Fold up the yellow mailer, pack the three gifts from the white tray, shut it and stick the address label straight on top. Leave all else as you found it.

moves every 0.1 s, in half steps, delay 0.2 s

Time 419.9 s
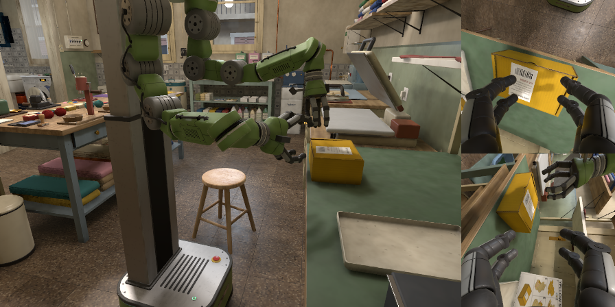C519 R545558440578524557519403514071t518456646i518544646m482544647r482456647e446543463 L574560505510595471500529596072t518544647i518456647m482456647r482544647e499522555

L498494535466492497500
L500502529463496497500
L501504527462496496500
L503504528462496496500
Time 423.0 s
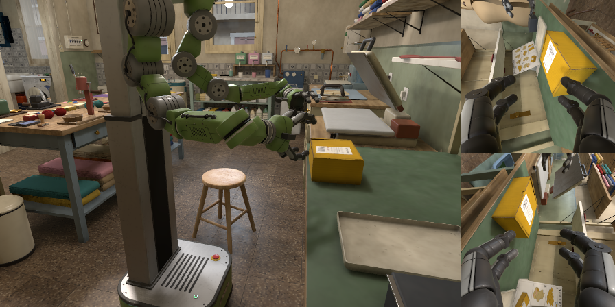C519 R550558449575524562518403515071t518456646i518544646m482544647r482456647e450544467 L575557539533525409491597524073t518544647i518456647m482456647r482544647e480539576

B495514554
B494516560
B493518565
B493520571
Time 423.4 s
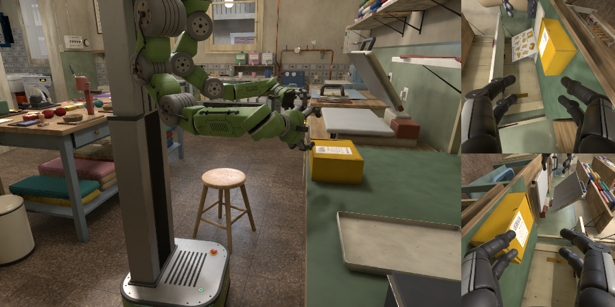C519 R560558474565524572516403518071t518456646i518544646m482544647r482456647e459544476 L572558566546525415488597522073t518544647i518456647m482456647r482544647e472539588

B492521576
B492521580
B491522583
B491523585
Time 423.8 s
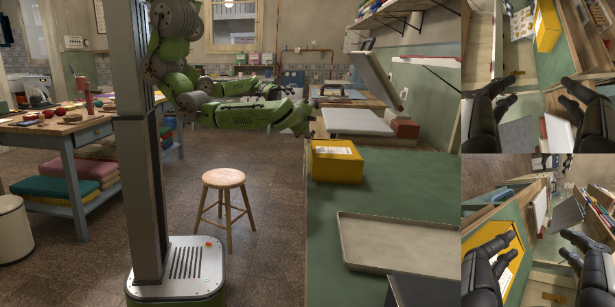C519 R568558511548524584512403521071t518456646i518544646m482544647r482456647e468544491 L560558603563525427484597519073t518544647i518456647m482456647r482544647e458539603

B490524587
B490524588
B490524589
B491524588
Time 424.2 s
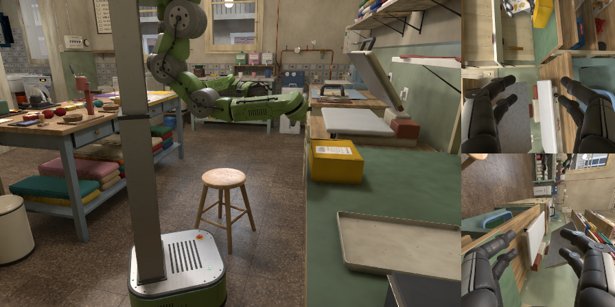C519 R567558554526524594506403523071t518456646i518544646m482544647r482456647e475544510 L536558642579525444480597514073t518544647i518456647m482456647r482544647e437539617

B491523587
B491522584
B491522582
B492521578
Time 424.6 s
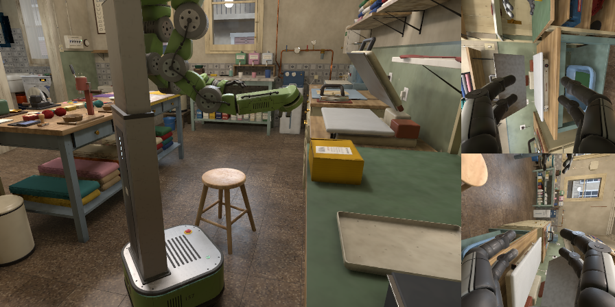C519 R557558592505524597501403524071t518456646i518544646m482544647r482456647e477544526 L508558670589525463477597509073t518544647i518456647m482456647r482544647e419539624

B493520574
B493519569
B494517563
B494515557
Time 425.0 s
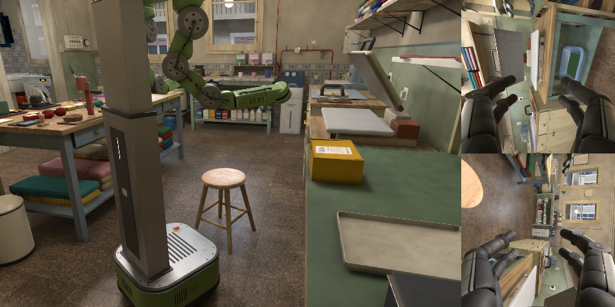C519 R536558629481524595495403524071t518456646i518544646m482544647r482456647e474544549 L470557694596525486475597504073t518544647i518456647m482456647r482544647e392539627

B495514550
B496512543
B497510535
B497507528
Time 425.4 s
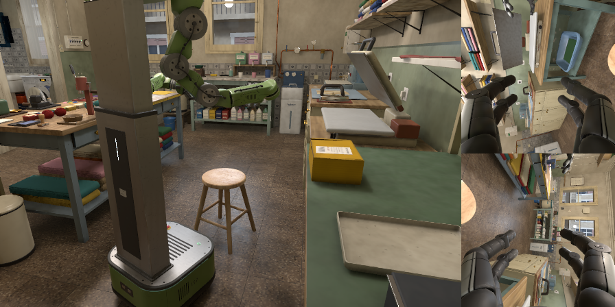C519 R520558649467524591492403523071t518456646i518544646m482544647r482456647e470544561 L444557703597525500475597500073t518544647i518456647m482456647r482544647e378539626

B498506520
B499503512
hold
hold
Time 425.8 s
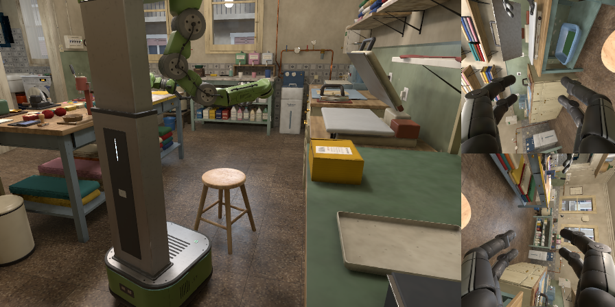C519 R512558657462524589491403522071t518456646i518544646m482544647r482456647e468544565 L434558706597525506475597498073t518544647i518456647m482456647r482544647e372539625

hold
hold
L498498499
hold
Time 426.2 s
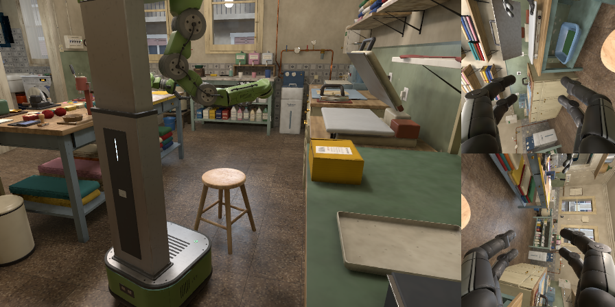C519 R512558657462524589491403522071t518456646i518544646m482544647r482456647e468544566 L434557706597525506475597498073t518544647i518456647m482456647r482544647e372539625

hold
hold
hold
R499502497 L499502497
R498506499e500508500 L498506499e500508500
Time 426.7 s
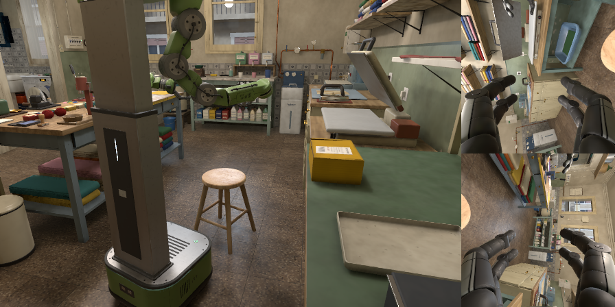C519 R512558657462524589491403522071t518456646i518544646m482544647r482456647e468544566 L434557706597525506475597498073t518544647i518456647m482456647r482544647e372539625

R498514499e500516500 L498514499e500516500
R498520499e502524501 L498520499e500524500
R499526497e502528501 L499526497e500528500
R499534497e502536501 L499534497e500536500
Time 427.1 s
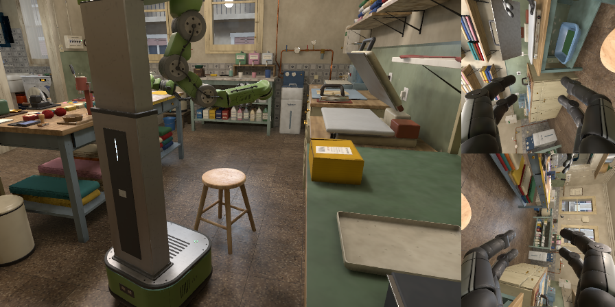C519 R512561657462524589491403522071t518456646i518544646m482544647r482456647e468546566 L433560706597525506475597498073t518544647i518456647m482456647r482544647e372542625

R498540499e500542500 L499540497e500542500
R498546499e500546500 L498546499e499546502
R498550499e502546501 L498550499e501546503
R501552498e502546501 L498552499e499546502
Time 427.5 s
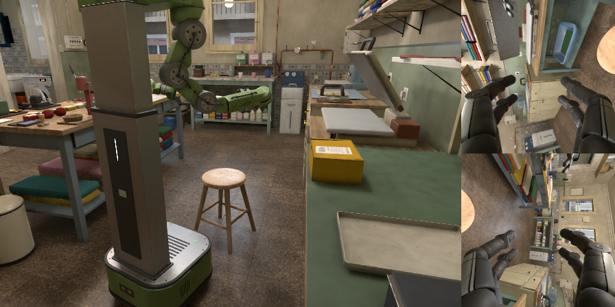C519 R512568657462524589491403522071t518456646i518544646m482544647r482456647e468552566 L434567706597525506475597498073t518544647i518456647m482456647r482544647e372548625

R501548498e502546501 L500548500e500546500
R499546497e500546500 L501546498e500546500
R498544499e500546500 L499544497e500546500
R498544499e500546500 L498546499e500546500
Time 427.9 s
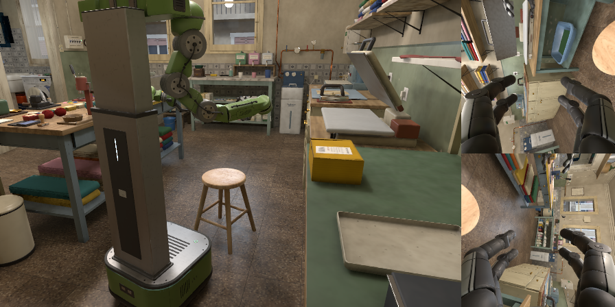C519 R512580657461524589491403522071t518456646i518544646m482544647r482456647e468564566 L434579706597525506475597498073t518544647i518456647m482456647r482544647e372560625

R498544499e500546500 L498546499e500546500
R498542499e500544500 L498542499e500546500
R498542499e500544500 L499542497e500544500
R499542497e500544500 L498540499e500544500
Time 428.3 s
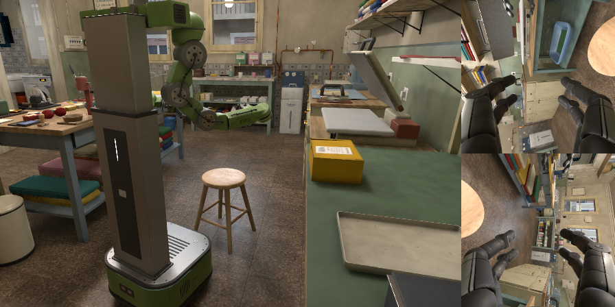C519 R512588657462524589491403522071t518456646i518544646m482544647r482456647e468571566 L434588706597525506475597498073t518544647i518456647m482456647r482544647e372567625

R499544497e502544501 L499544497e500544500
R500542500e502544501 L498542499e500544500
R500540500e502544501 L498542499e500544500
R498542499e500544500 L500544500e499544502
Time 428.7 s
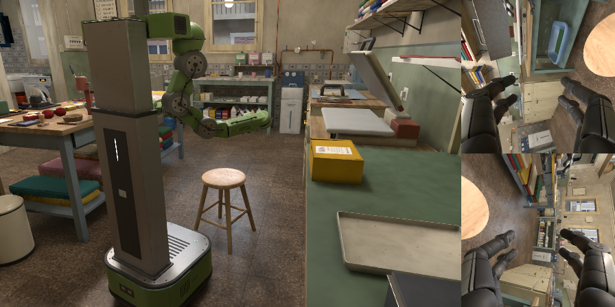C519 R512598657462524589491403522071t518456646i518544646m482544647r482456647e468582566 L433598706597525506475597498073t518544647i518456647m482456647r482544647e372578625

R499544497e500544500 L501544498e500544500
R498542499e500544500 L499542497e500544500
R498540499e500544500 L498540499e500544500
R498544499e500544500 L498544499e500544500
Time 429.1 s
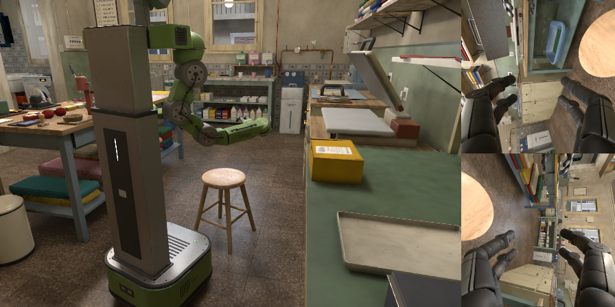C519 R512606657462524589491403522071t518456646i518544646m482544647r482456647e468589566 L434606706597525506475597498073t518544647i518456647m482456647r482544647e372585625

R499544497e500544500 L498544499e500544500
R501542498e502544501 L498542499e500544500
R500540500e502544501 L500540500e500544500
R498544499e500544500 L501542498e500544500
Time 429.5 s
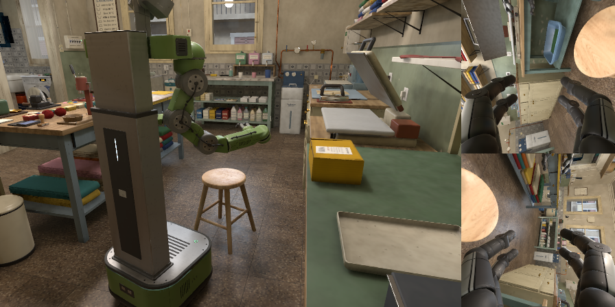C519 R512616657462524589491403522071t518456646i518544646m482544647r482456647e468601566 L433616706597525506475597498073t518544647i518456647m482456647r482544647e372596625

R498542499e500544500 L499542497e500544500
R499542497e500544500 L498542499e500544500
R499540497e500544500 L498540499e500544500
R498542499e500544500 L498542499e500544500
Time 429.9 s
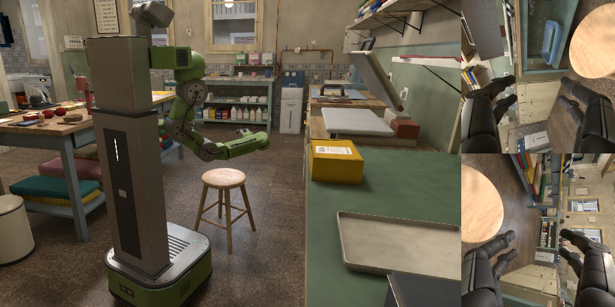C519 R512625657462524589491403522071t518456646i518544646m482544647r482456647e468610566 L433625706597525506475597498073t518544647i518456647m482456647r482544647e372606625

R500542500e500544500 L498542499e500542500
R500544500e502542501 L500544500e500542500
R498542499e500542500 L501542498e500542500
R498540499e500542500 L499540497e500542500
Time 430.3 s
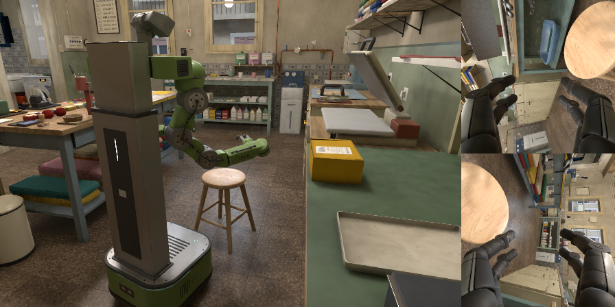C519 R512634657462524589491403522071t518456646i518544646m482544647r482456647e468619566 L433634706597525506475597498073t518544647i518456647m482456647r482544647e372614625

R499540497e500542500 L498540499e500542500
R501538498e500540500 L498538499e500542500
R498540499e500540500 L500540500e500542500
R498540499e500540500 L500538500e500540500
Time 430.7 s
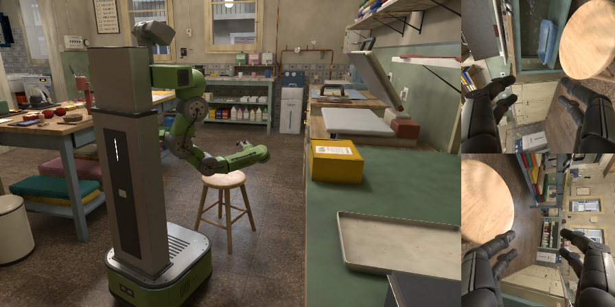C519 R512642657462524589491403522071t518456646i518544646m482544647r482456647e468627566 L433642706597525506475597498073t518544647i518456647m482456647r482544647e372623625

R498538499e500540500 L500538500e500540500
R500538500e502540501 L498538499e500540500
R500538500e502540501 L499538497e500540500
R498534499e500540500 L499534497e500538500
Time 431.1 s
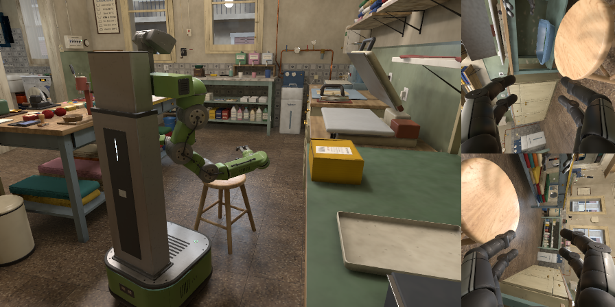C519 R512651657462524589491403522071t518456646i518544646m482544647r482456647e468635566 L433650706597525506475597498073t518544647i518456647m482456647r482544647e372631625

R499526497e500538500 L500528500e500536500
R499520497e500530500 L498520499e500528500
R500514500e502518501 L498512499e500518500
hold
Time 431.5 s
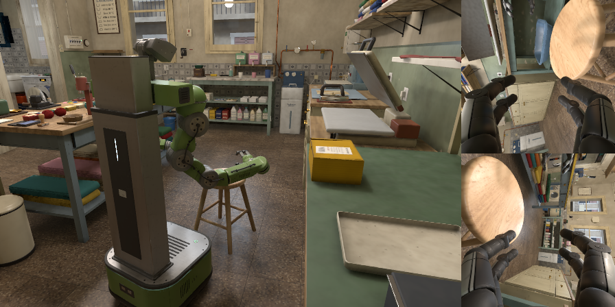C519 R512656657462524589491403522071t518456646i518544646m482544647r482456647e468641566 L434656706597525506475597498073t518544647i518456647m482456647r482544647e372637625

hold
hold
hold
R506536494 L507538497
R516570491 L513574494
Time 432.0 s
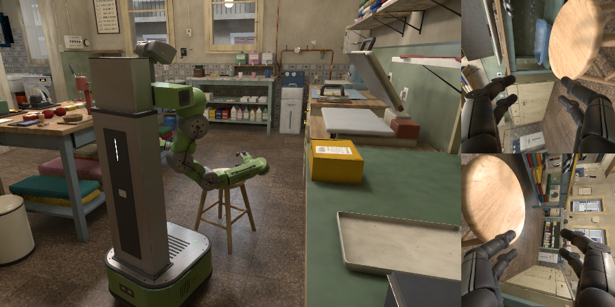C519 R512658657462524589491403522071t518456646i518544646m482544647r482456647e468644566 L433657706597525506475597498073t518544647i518456647m482456647r482544647e372639625

R519590489500502500500 L516592494500502500500
R519588489 L516590494
R518590488 L516590494500502500500
R517586492498502499500 L516588494
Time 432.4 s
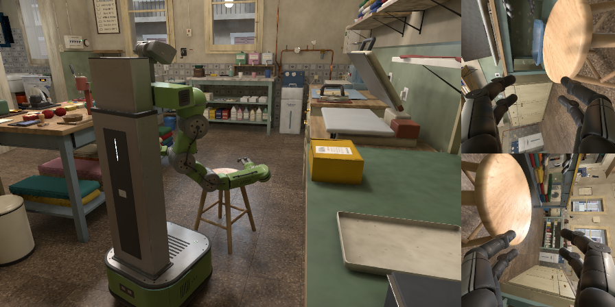C519 R515671655462524589491403522072t518456646i518544646m482544647r482456647e471647567 L436671705597525505475597499073t518544647i518456647m482456647r482544647e372643627

R509578501 L516578498
R498566511 L517568499
R492560516 L517560499
R492556516 L517554499
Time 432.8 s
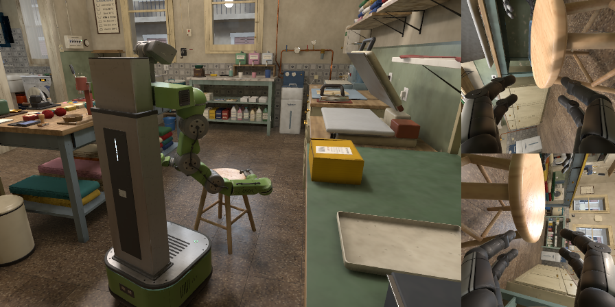C519 R518687655462524590491403522072t518456646i518544646m482544647r482456647e475649568 L439687705597524504476597499073t518544647i518456647m482456647r482544647e373646629

R494536508 L510534499
L503512499
L498500499
hold
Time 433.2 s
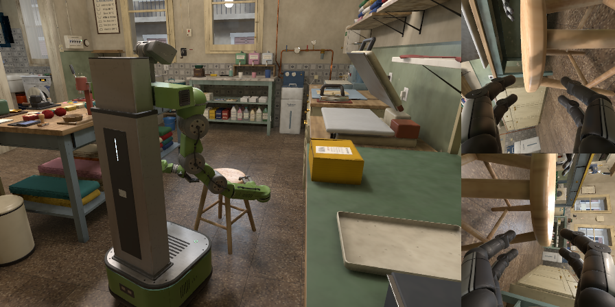C519 R517698658462524589491403522072t518456646i518544646m482544647r482456647e478650570 L443698705597524504476597499073t518544647i518456647m482456647r482544647e374648633

hold
hold
R500500500 L500500500
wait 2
R500498500 L500498500
hold
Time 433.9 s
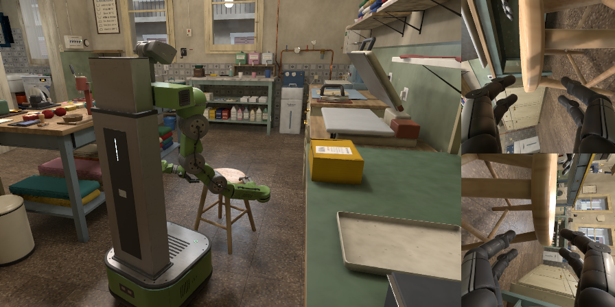C519 R517698658463524590491403523072t518456646i518544646m482544647r482456647e477650570 L443698705597525505475597499073t518544647i518456647m482456647r482544647e374648633

hold
R488498526t500506500i500494500m500495500r500505500 L528498502t500494500i500506500m500505500r500495500
R475498553t500511500i500489500m500489500r500511500 L557498502t500489500i500511500m500511500r500489500
R468500565t500512500i500488500m500488500r500512500 L573498503t500488500i500512500m500511500r500488500
R470500564t500512500i500488500m500488500r500512500 L569500501t500488500i500512500m500512500r500488500
R476498551t500512500i500488500m500488500r500512500 L557498502t500488500i500512500m500513500r500488500
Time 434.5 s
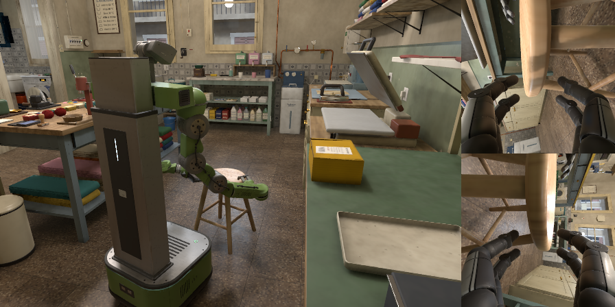C519 R513698666463524589491403522053t518466646i518535646m482536647r482464647e477650573 L452698705597525504475597499055t518535647i518464647m482464647r482536647e377648635

R483498537t500512500i500488500m500487500r500512500 L540500498t500488500i500512500m500513500r500488500
R492498519t500512500i500488500m500487500r500513500 L522498500t500488500i500512500m500513500r500487500
Rt501500500i500488500m500487500r500513500 Lt500499500i500512500m500513500r500487500
Rt500506498i500494498m500493498r500507498 L500498500t500494498i500506498m500508497r500493498
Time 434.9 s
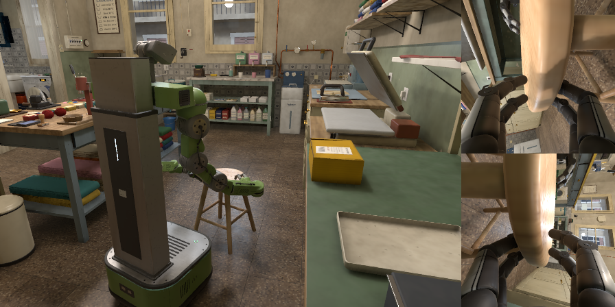C519 R509698675463524589491403523029t518478647i518522647m482523647r482477647e477650576 L461698705597525504475597499029t518522647i518477647m482477647r482523647e379648637

Rt500517493i500479491m500478490r500522490 Lt500483493i500521491m500522490r500478490
Rt500528487i500467482m500466481r500537480 Lt500471487i500533482m500535481r500463480
Rt500530485i500463479m500462478r500540477 Lt500470485i500538479m500539478r500460477
Ri500464480m500463479r500539478 Li500537480
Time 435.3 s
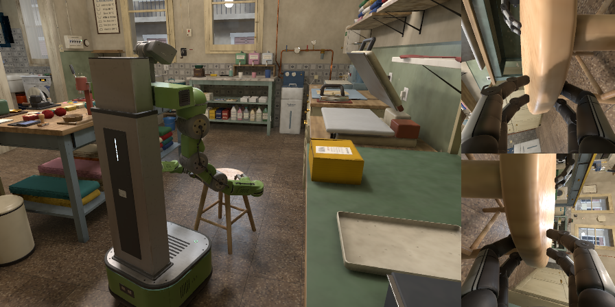C519 R509698675463524590491403522026t518478647i518520646m482520647r482478647e477650576 L461698705597524505476597499026t518521647i518479646m482479647r482521647e380648637

Rt500529486i500464481m500463480 L498498499500500500500r500461478
hold
hold
R499490497 L497490501
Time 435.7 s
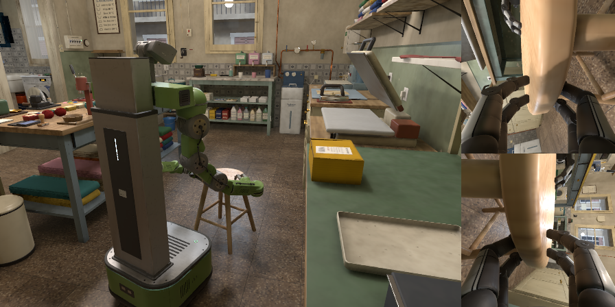C519 R509698675463524590491403522025t518479646i518520646m482520646r482479647e477650576 L461698705597524504476597499026t518521646i518480646m482480646r482521647e380648637

R499480497 L497480501
R501472498 L497472501
R502466501 L499466502
R502460501 L499460504i500533482m500535481
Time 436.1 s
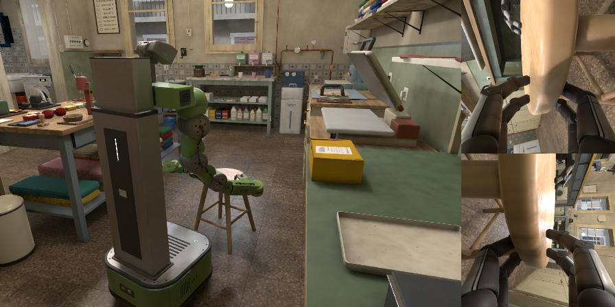C519 R509697674462525589491403523025t518477647i518518645m482519646r482477647e476650575 L461697705597525504475597498026t518523647i518481645m482481646r482522647e379648636

R501464498 L497458501
R502470497 L497468501
R502480497 L497480501
hold
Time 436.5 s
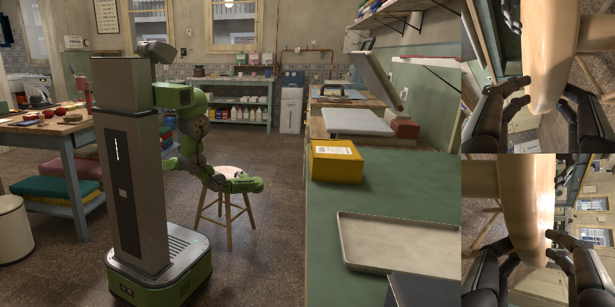C519 R509692675462525589491403523025t518477647i518518645m482518646r482477647e475650574 L461692705597525504475597499025t518523647i518482645m482481646r482523647e379647634

hold
hold
B496500494
B490501484
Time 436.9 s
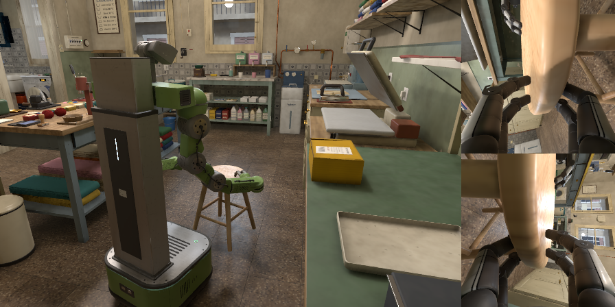C519 R509692675462525589491403523025t518477647i518518645m482518646r482477647e475649574 L461692705597525504475597498026t518523647i518482645m482482646r482523647e379647634

B482502472
B475502462
B468503451
B463504441
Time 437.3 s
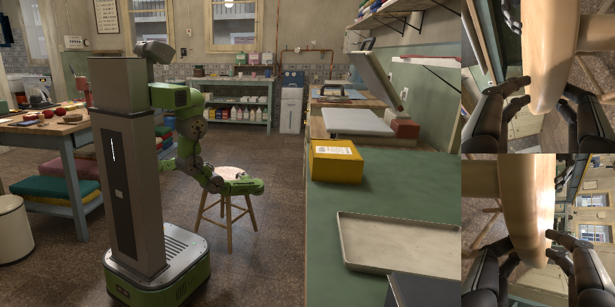C519 R512692662469524592492403523025t518477647i518518645m482518646r482477647e471650564 L467692696597525497475597500026t518523647i518482645m482481646r482523647e379647630

B458506433
B454506427
B450507422
B448507418
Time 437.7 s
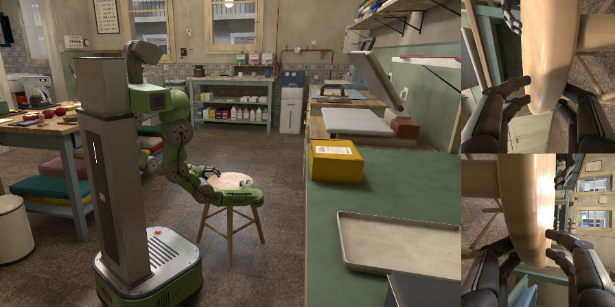C519 R517692628486524596497403524025t518477647i518518645m482518646r482477647e458650539 L478692669595525480476597505026t518523647i518482645m482481646r482523647e380647621

B446508416
Li500533483m500534482r500459477 B447508416
B448508418
Li500535481m500536480r500459478 B450507421
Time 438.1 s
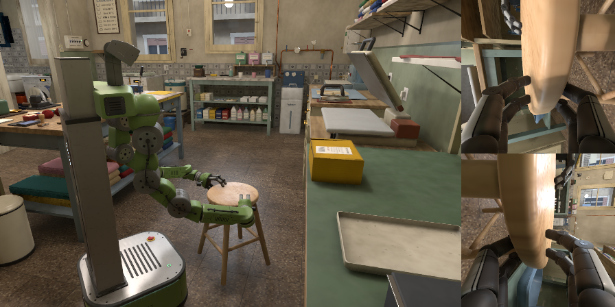C519 R513692583509524597502403524025t518477647i518518645m482518646r482477647e435649510 L485692632587525458478597510026t518523647i518482645m482481646r482523647e379647608

B453506426
B458505433
B463505441
B468504450
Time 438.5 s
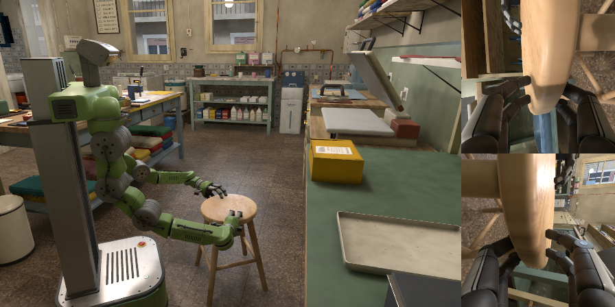C519 R501691544529524592507403523025t518477647i518518645m482518646r482477647e410649490 L484692599577525440480597515025t518523647i518482645m482482646r482523647e375647598

B475503461
B482501472
B489501483
hold
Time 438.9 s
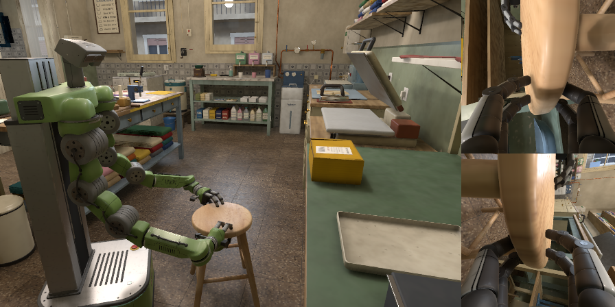C519 R490691525540524588510403522025t518477647i518518645m482518646r482477647e394649481 L480692580569524432482597517025t518523647i518482645m482482646r482523647e372647593

hold
hold
hold
hold
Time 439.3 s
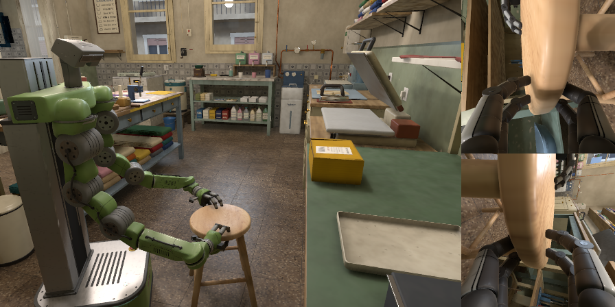C519 R489692523541525588511403522025t518477647i518518645m482518646r482477647e392649481 L480692579568525431482597517025t518523647i518482645m482482646r482523647e372647592

hold
hold
R497498498 L497498501
R497506498 L497506501
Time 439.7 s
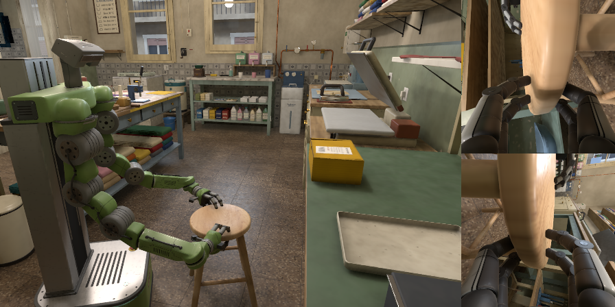C519 R489692523541524588510403522025t518477647i518518645m482518646r482477647e392649481 L480692579568525431482597517025t518523647i518482645m482482646r482523647e372647592

R497512498 L496512499
R498510499 L497510501
R497508501 L497506501
R497502501 L497502501
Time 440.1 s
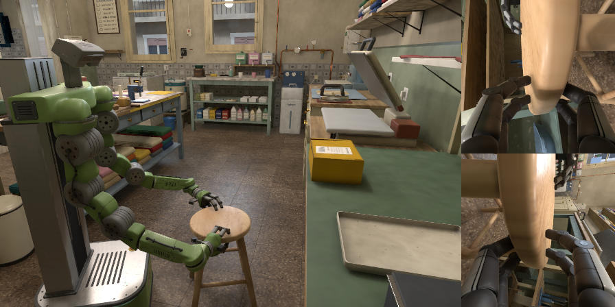C519 R489695523541524588510403522025t518477647i518518645m482518646r482477647e393650481 L480695579568524431482597517025t518523647i518482645m482482646r482523647e372648593

R496502499 L497502501
R497500498 L497500501
R498496499
hold
